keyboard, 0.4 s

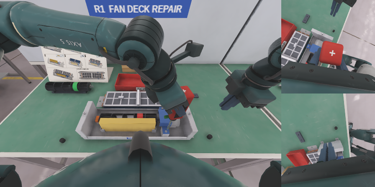R 304 308 226, -4 100 6, -4 6 -100, 3. L 106 247 184, 51 86 9, 18 -1 -98, 42. Base. Head 0 47. Camera 493, 0 73 68, 100 0 0

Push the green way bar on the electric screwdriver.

R> d12 f2 s11 k3 e6 l2 z3 L> f5 s2 i1 e1 x10
